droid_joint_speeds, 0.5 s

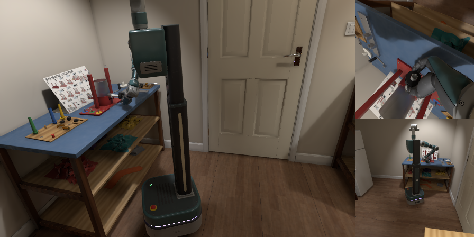R joints 4 76 -76 124 -17 -98 -51, 245 -456 840, 63 -77 9, -14 -22 -96, 43, tips 15 17 124, 24 75 125, 7 76 125, -10 43 56, -22 42 51. Torso joints 738. Base. Camera 89 1136 1349, -15 -89 -43, -98 19 -7

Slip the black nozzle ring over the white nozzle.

[0.04, 0.01, 0.03, -0.03, 0.04, 0.05, -0.04, 0.70, -0.003, 0.000, 0.000, 0.000, 0.000, 0.000, 0.000, 0.000, 0.000, 0.000, 0.000, 0.000, 0.000, 0.000, 0.000, 0.000, 0.000, 0.000, 0.000]
